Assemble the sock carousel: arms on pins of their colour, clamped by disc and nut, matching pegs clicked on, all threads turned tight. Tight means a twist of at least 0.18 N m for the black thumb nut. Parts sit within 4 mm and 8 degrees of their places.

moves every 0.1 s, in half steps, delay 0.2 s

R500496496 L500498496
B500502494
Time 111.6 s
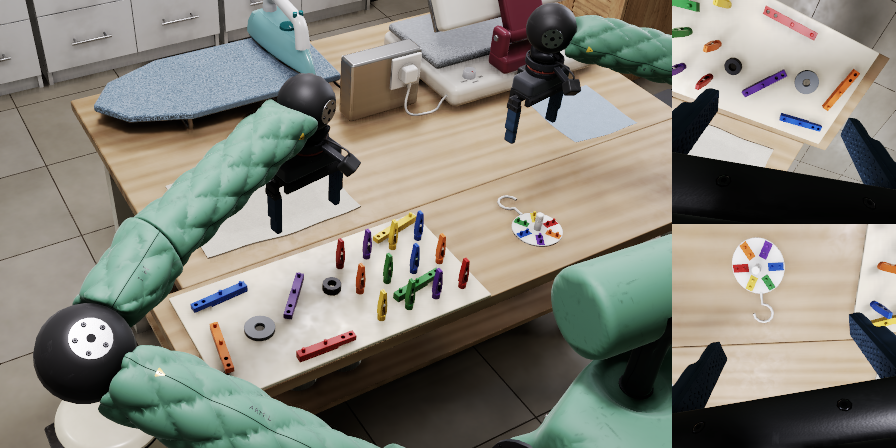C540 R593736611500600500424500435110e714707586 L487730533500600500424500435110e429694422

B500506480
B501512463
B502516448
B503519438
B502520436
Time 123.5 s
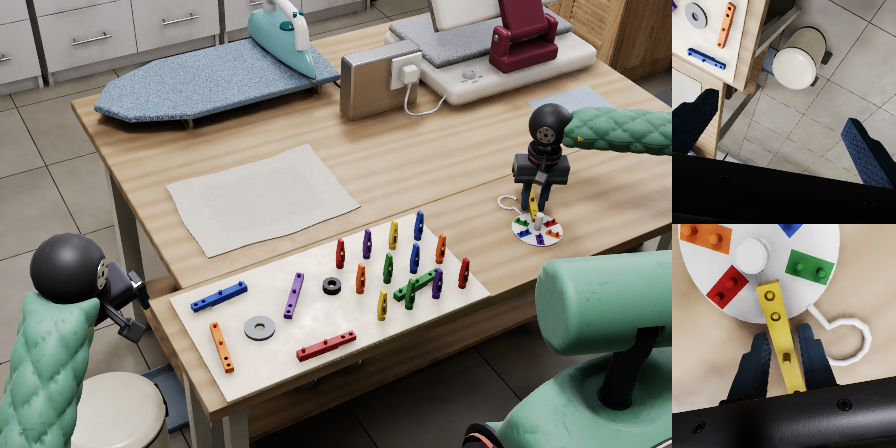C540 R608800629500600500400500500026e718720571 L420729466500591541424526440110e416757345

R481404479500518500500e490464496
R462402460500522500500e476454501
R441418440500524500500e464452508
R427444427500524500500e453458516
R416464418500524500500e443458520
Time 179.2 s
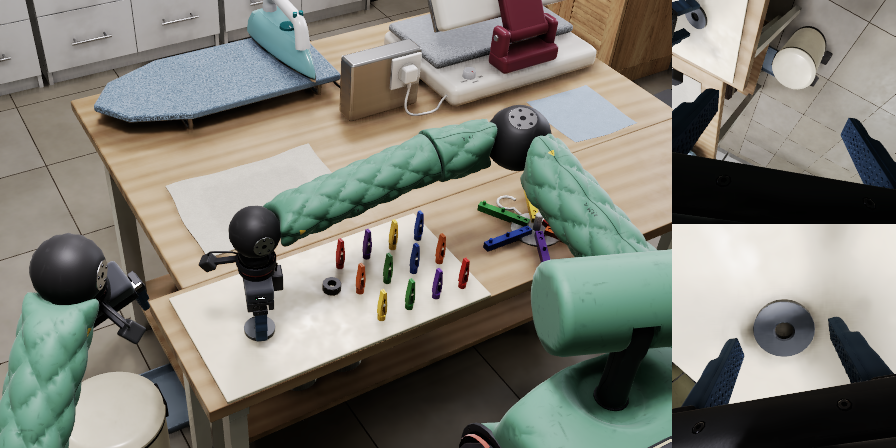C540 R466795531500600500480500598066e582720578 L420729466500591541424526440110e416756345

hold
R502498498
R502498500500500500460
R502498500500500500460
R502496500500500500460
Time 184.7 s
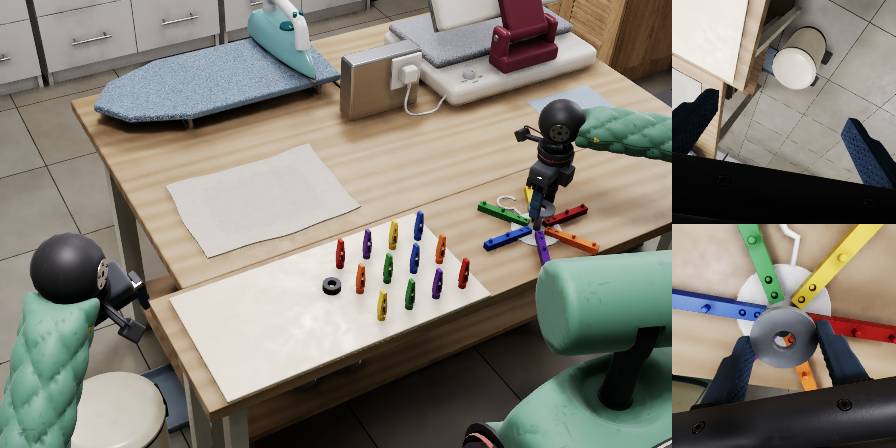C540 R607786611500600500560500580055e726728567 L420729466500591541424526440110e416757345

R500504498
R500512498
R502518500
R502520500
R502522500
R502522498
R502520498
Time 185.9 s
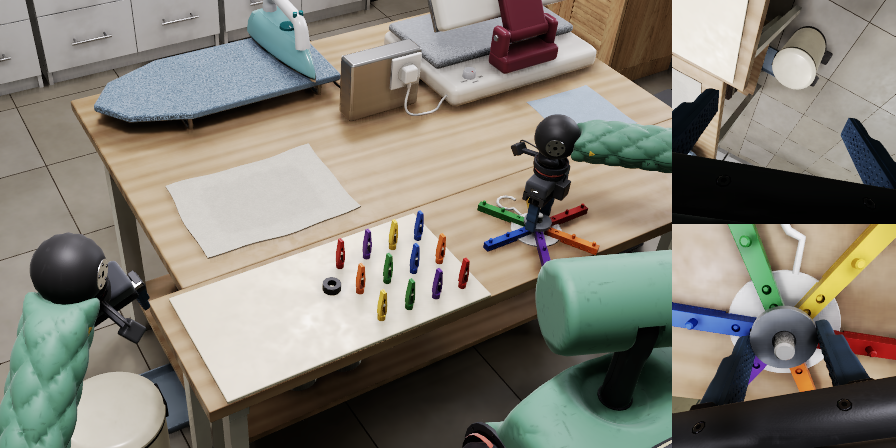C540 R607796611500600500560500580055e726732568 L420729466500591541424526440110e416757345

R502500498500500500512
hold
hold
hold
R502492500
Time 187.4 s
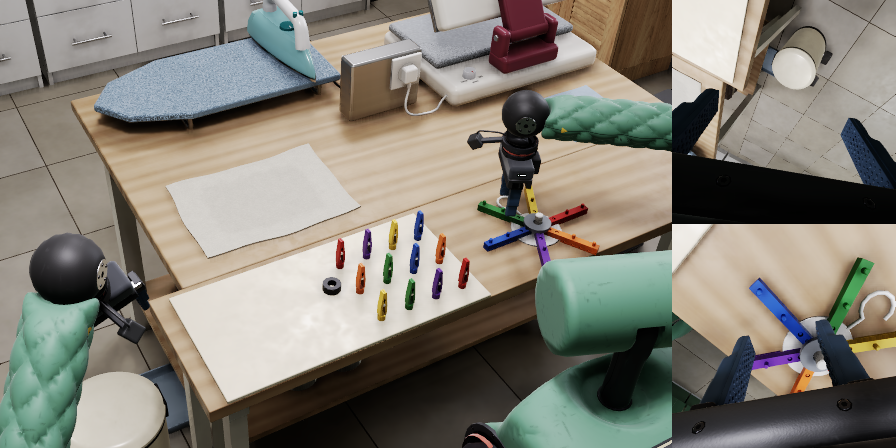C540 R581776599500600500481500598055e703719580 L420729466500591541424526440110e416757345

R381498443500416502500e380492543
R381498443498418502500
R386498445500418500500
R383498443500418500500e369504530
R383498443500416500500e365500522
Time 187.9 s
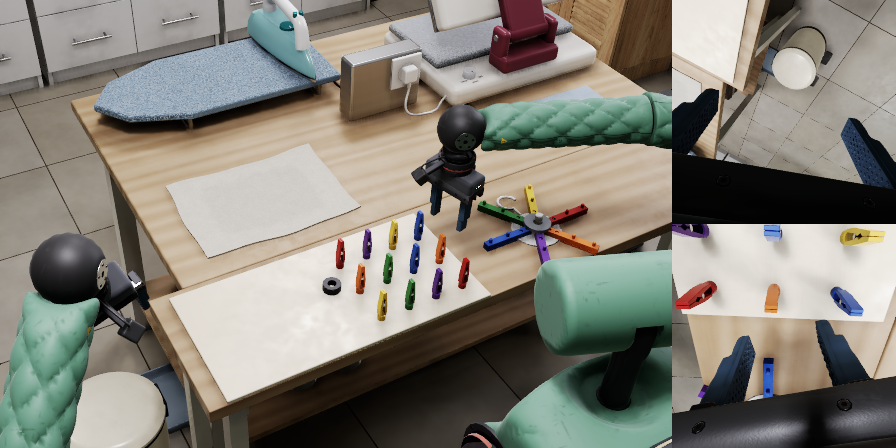C540 R549775583500600500419500558055e672717590 L420729466500591541424526440110e416757345

R383498443500418502500e367506516
R386502445500418502500e368516512
R388508445500418500500e366520506
R390522447500418500500e370528502
R402540452500424500500e386540499
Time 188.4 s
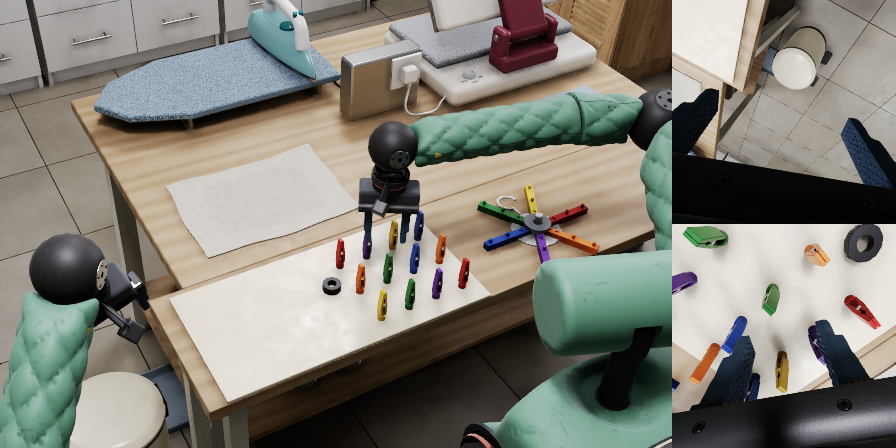C540 R521776570500600500400500494055e645718593 L420729466500591541424526440110e416757345

R433550467500436502500e418546500
R467550481500454502500e452538500
R492530494500476502500e478524501
hold
hold
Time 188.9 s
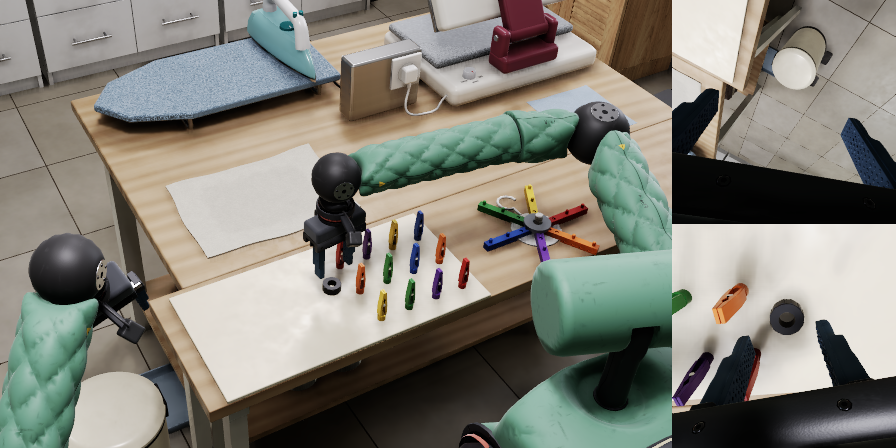C540 R499787559500600500424500435055e621726593 L420729466500591541424526440110e416756345

hold
R502506498
R502516498
R504528500
R504534500500502500488
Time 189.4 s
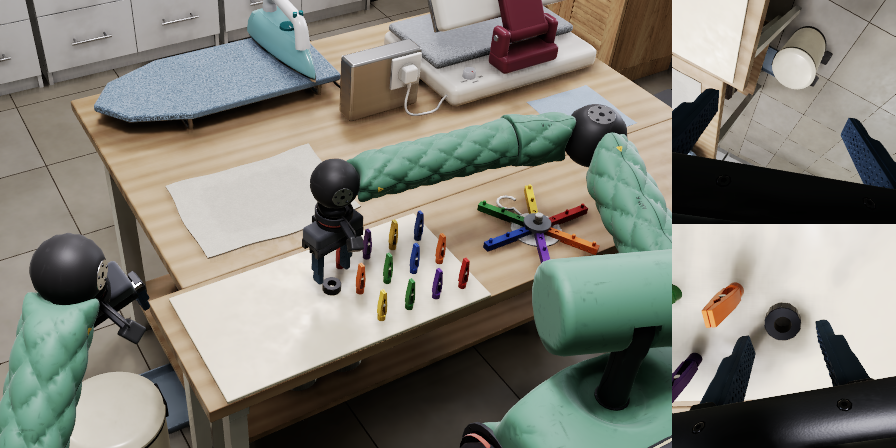C540 R499788559500600500425500434055e621727593 L420729465500591541424526440110e416756345

R504530500
R502520498
R502508498
hold
hold
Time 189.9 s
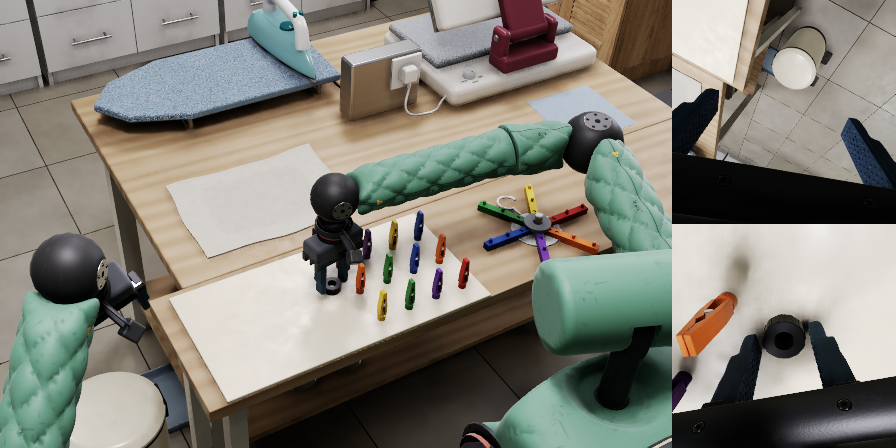C540 R499796559500600500424500435043e621731593 L420729466500591541424526440110e416756345

R502496500500500500460
R502496500500500500460
R502496500500500500460
R502498498500500500490
R502498498500500500490
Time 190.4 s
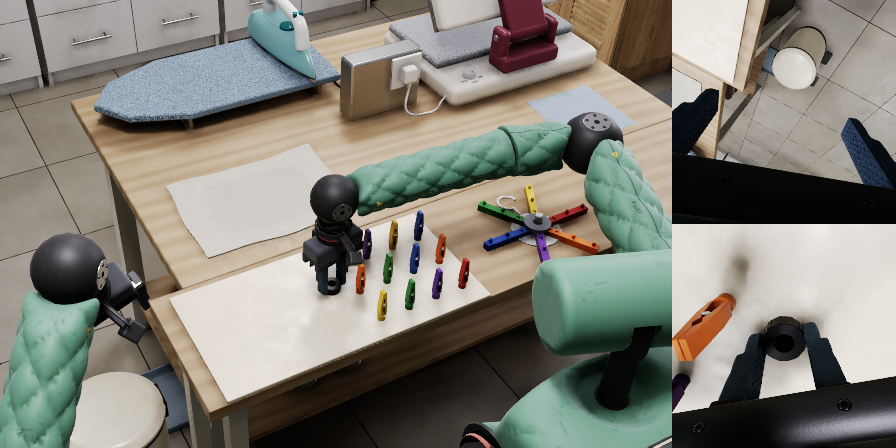C540 R499797559500600500424500435035e620731593 L420729466500591541424526440110e416756345

R502498498500500502490
hold
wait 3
R502472500
R504442500
R508406502500498500500
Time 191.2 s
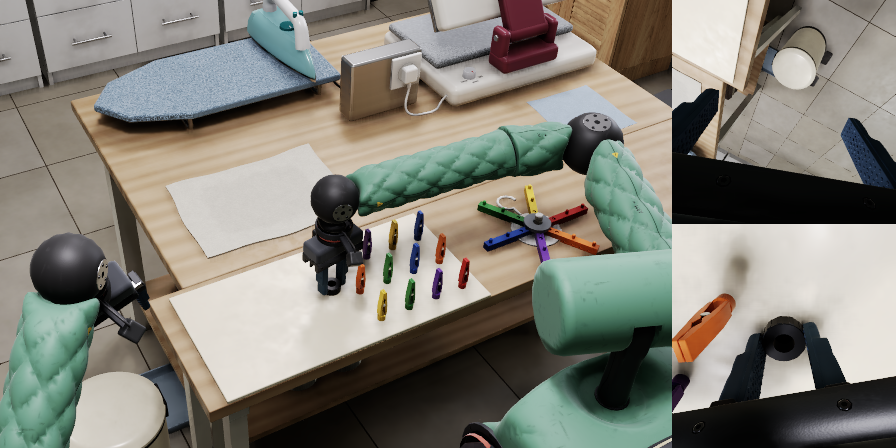C540 R499797559500600500424500435035e621731594 L420729466500591541424526440110e416756345

R518388505e510446492
R545398518500498500500
R575426533
R602462548500498500500
R614484553e606508505
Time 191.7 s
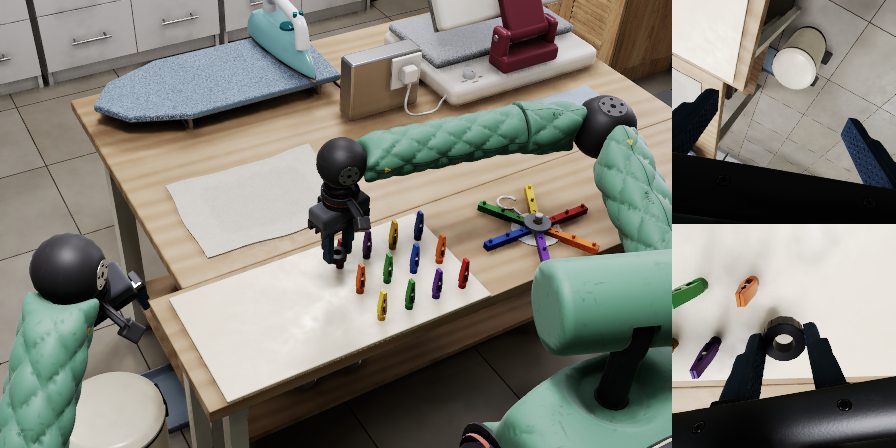C540 R505774562500600500425500433035e631719593 L420729465500591541424526440110e416757345

R620498555500498498500e614512501
R622498553500498498500e614512495
R620498553e616516491
R620496555500498500500e613518485
R620498555e613524481
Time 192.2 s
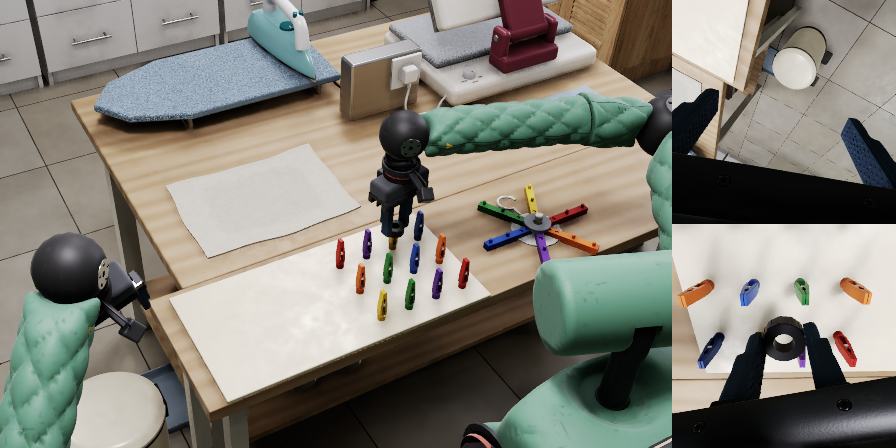C540 R531771575500600500426500432035e657721593 L420729466500591541424526440110e416757345

R622498555500498500500e609524475
R618498553e603516470
R618498553500498498500
R618496553
R620500555500498500500
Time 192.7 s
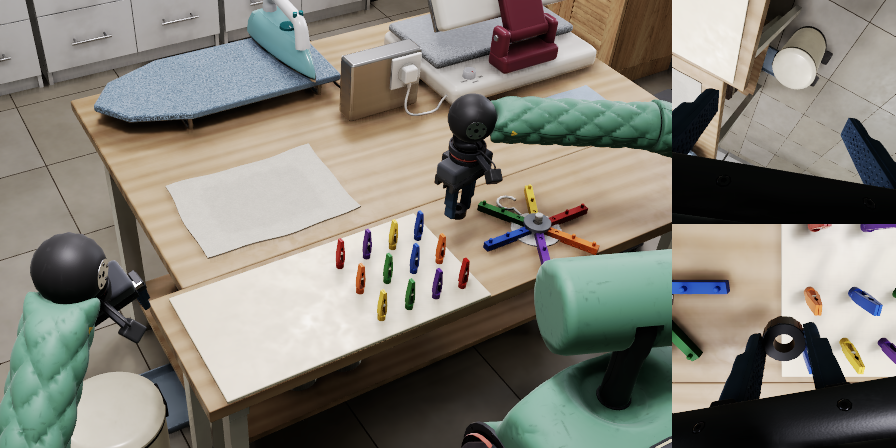C540 R563771590499600500427499431035e689725587 L421729466500591541424526440110e416757345

R622504555e592522454
R616512553502498498500e582516454
R612530551502498498500
R596550544500498500500
R561560527
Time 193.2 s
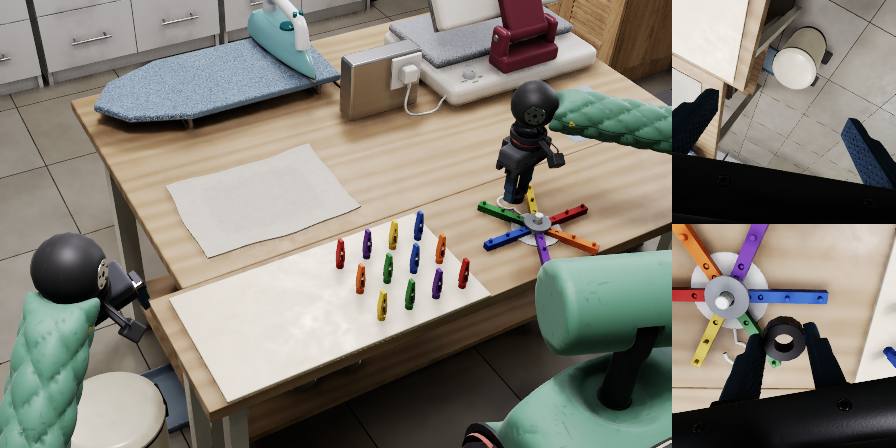C540 R596773606500600500429500430035e720733573 L421729466500591541424526440110e416757345

R531558513
R508534502
hold
hold
hold
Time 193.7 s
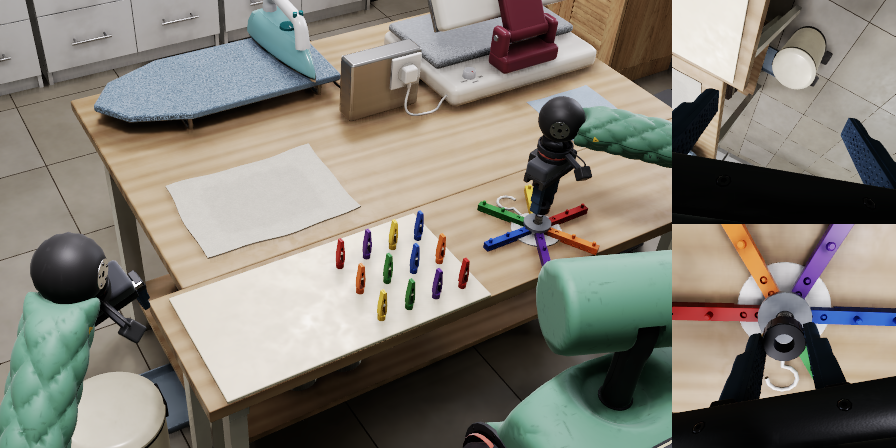C540 R607785611500600500429500429035e726739569 L420729466500591541424526440110e416757345

R504504498
R504512498
R502520498
R502520500
R502518500e494500504
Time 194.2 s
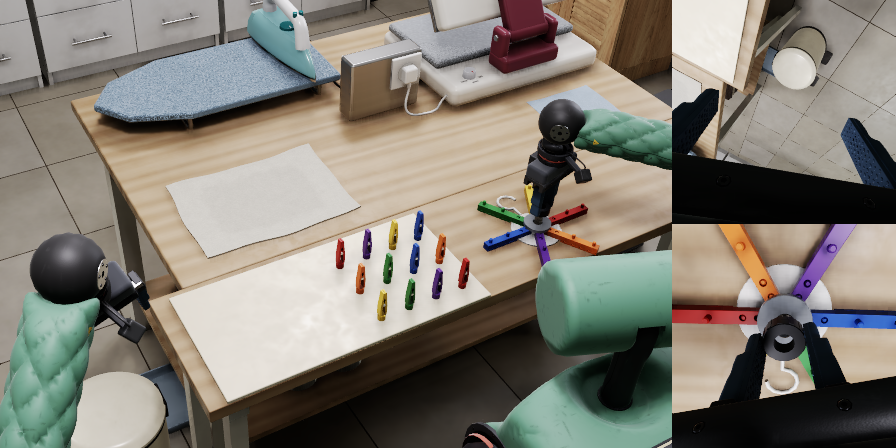C540 R607787611500600500429500429035e726740569 L420729466500591541424526440110e416757345

R502512500
R502504498500500500500
hold
hold
R502506500
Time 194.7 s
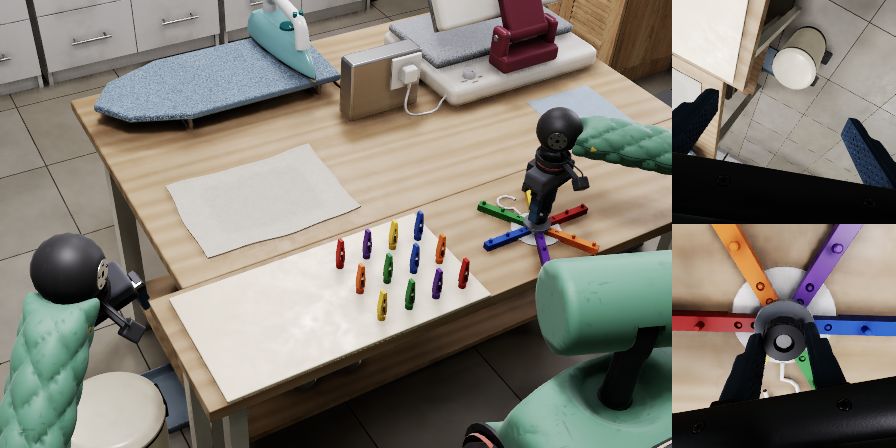C540 R607791611500600500429500429035e726740569 L420729466500591541424526440110e416757345

R502512500
R502514500
R502514500500508500500
R502514500500546500500
R502514500500586500500
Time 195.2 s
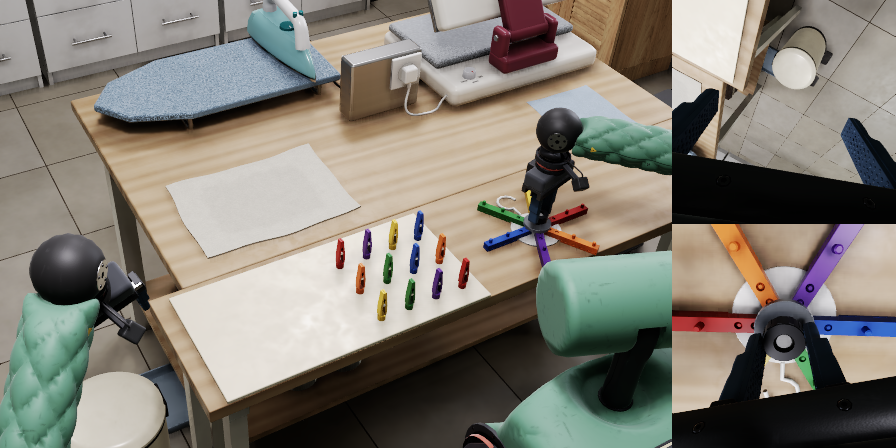C540 R607791611500600500429500430035e726740569 L420729465500591541424526440110e416757345

R502514500500608500500e494500504
R502514500500614502500e496498502
R502514500500614502500e496498502
R502514500500614500500e494502504
R502514500500614500500e494502504
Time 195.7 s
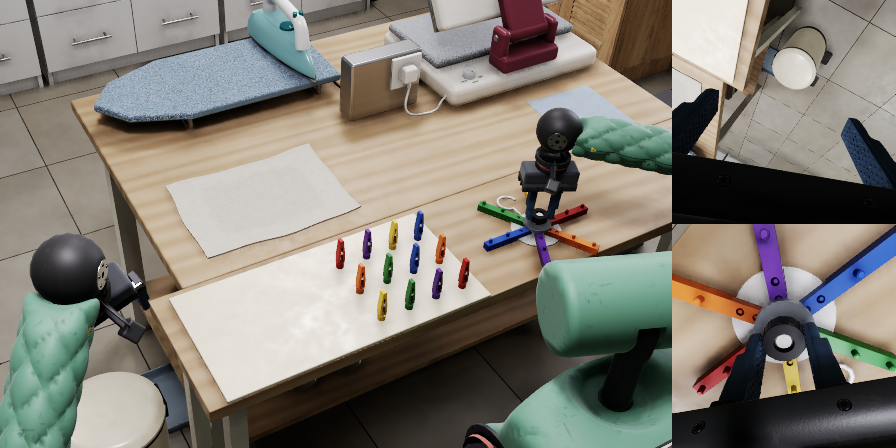C540 R607791611500600500401500513035e726739569 L420729466500591541424526440110e416757345

R502514500500612502500e498504502
R502514500500614502500e498502502
R502514500500614502500e498504502
R502514500500612500500e494502504
R502514500500614500500e494502504
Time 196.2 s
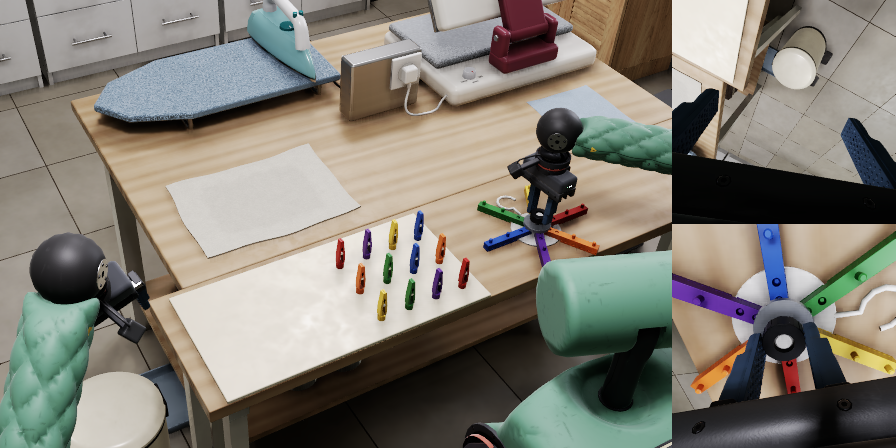C540 R607791611500600500459500591035e726738569 L420729466500591541424526440110e416757345

R502514500500614500500e494502504
R502514500500614502500e498502502
R502514500502614502500e498502502
R502514500500614500500e494498504
R502514500500614500500
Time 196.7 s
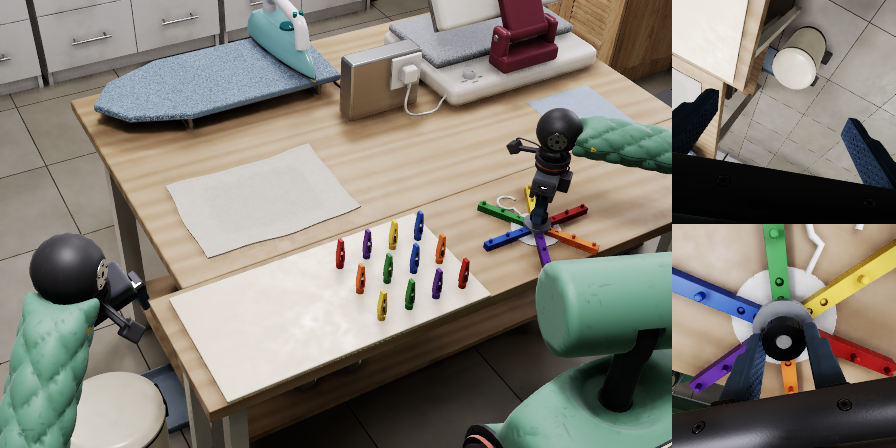C540 R607791611500600500557500582035e726738569 L420729466500591541424526440110e416756345

R502514500500614500500
R502514500500616500500
R504514498500612500500e498498502
R502514498500614500500e494496504
R502514498500616500500e494496504
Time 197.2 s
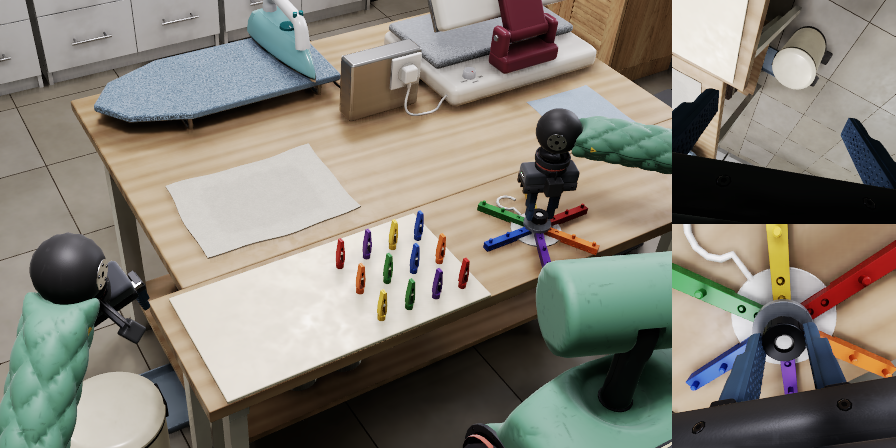C540 R607791611500600500600500505035e726738569 L420729466500591541424526440110e416757345

R502514498500616500500
R502514498500614500500
R502514498500612502500
R502514498500616502500e498502502
R502512498500586500500e494496504
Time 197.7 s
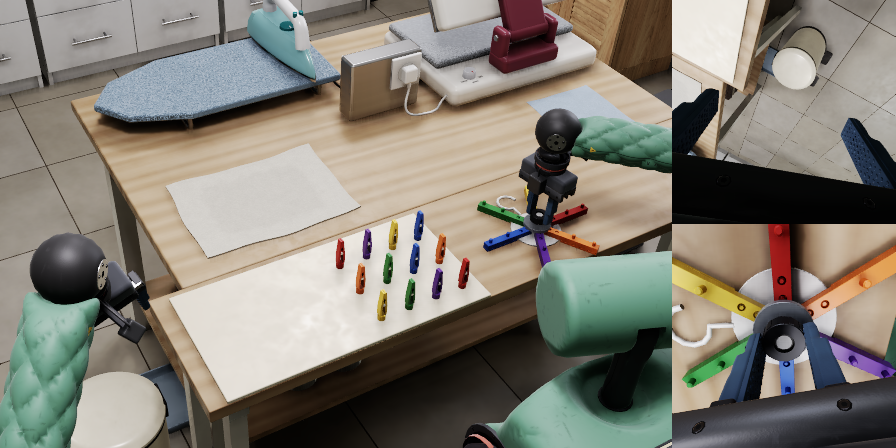C540 R607791611501600500556500417035e726736569 L420729466500591541424526440110e416757345

R502512498500542500500
hold
hold
R502504498
R502498498498500500511
R502496498
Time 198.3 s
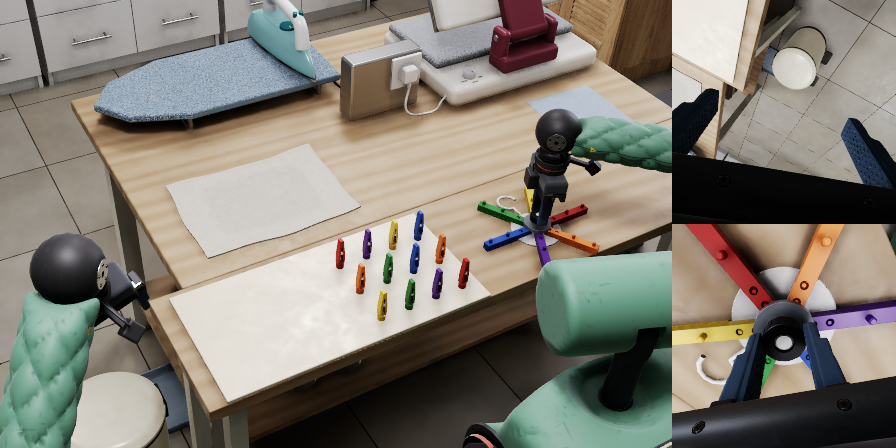C540 R607791611501600500511500401035e726736569 L420729466500591541424526440110e416757345

hold
hold
R502496500502494500500
R502496500502456500500
R502496500500414500500
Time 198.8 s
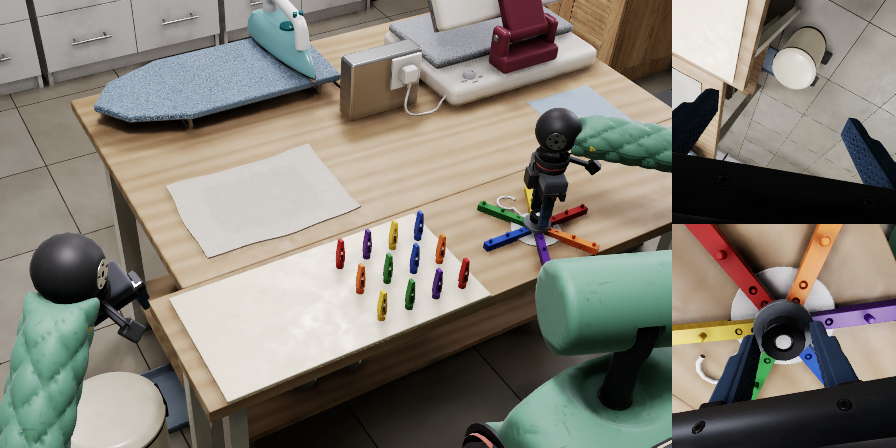C540 R607791611501600500511500401046e726736569 L420729466500591541424526440110e416757345

R504498498498392500500e494502504
R502498500500386500500
R502496500500388500500
R502498498500388500500e494502504
R502498498500390500500
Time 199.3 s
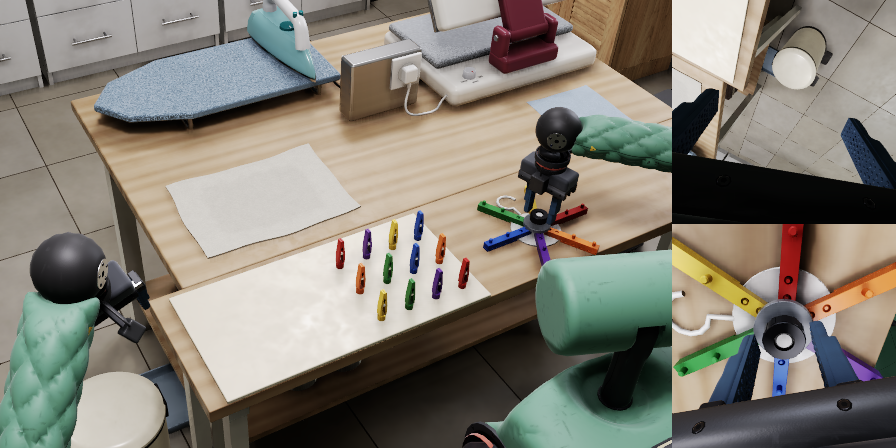C540 R607791611501600500586499449046e726737569 L420729466500591541424526440110e416757345

R502498500500388500500
R502500500500388500500e496506504
R502500500500388500500
R502498498500388500500
R504498498500390500500e498504502
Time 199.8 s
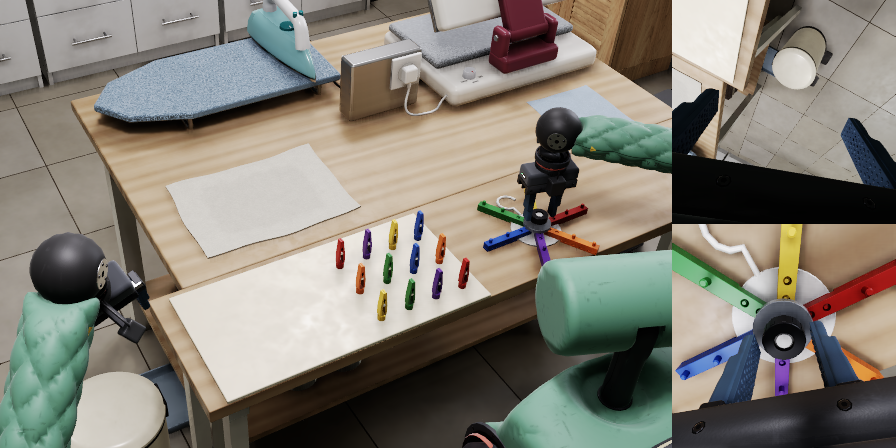C540 R607791611500600501588499547046e726737569 L420729466500591541424526440110e416757345

R504498500500388500500
R502498500500388500500e494500504
R502498500500386500500
R502498498500386500500
R502498498500388500500e494502504
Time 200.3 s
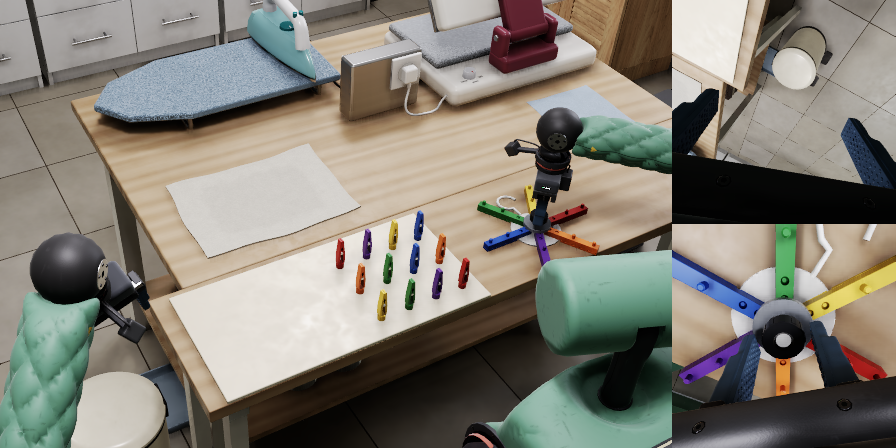C540 R607790611500600501507500600046e726738569 L420729466500591541424526440110e416757345

R502498500500386500500
R502498500500386500500
R502500498500386500500e496506504
R504498498500388500500
R504496500500386500500
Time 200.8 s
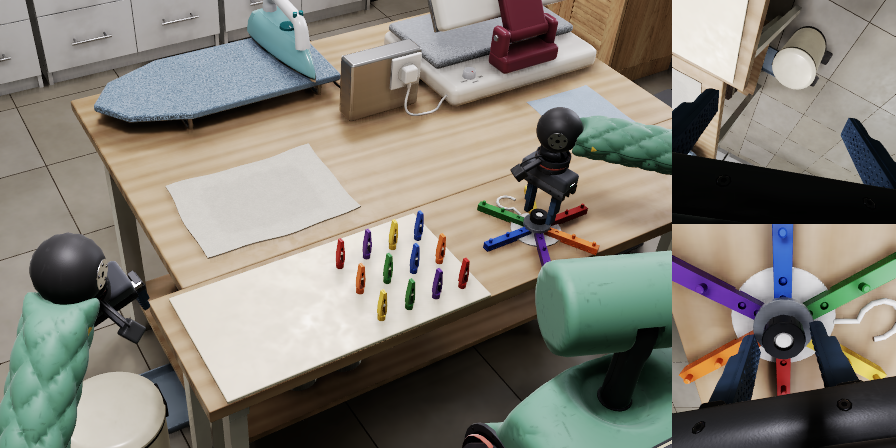C540 R607791611500600500419500558046e726739569 L420729466500591541424526440110e416757345

R502498500500386500500e490500506
R502500500500388498500
R502498498500388498500
R502498498500388500500e496504504
R502498498500414500500
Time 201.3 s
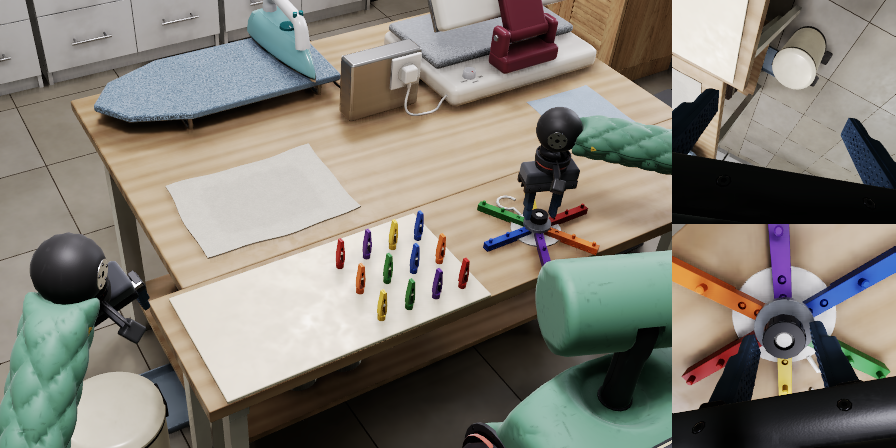C540 R607791611500600500404500471046e726740569 L420729466500591541424526440110e416757345

R502498500500460500460
R502500500500490500460
R502498500500500500460
R502498498500500500462
hold
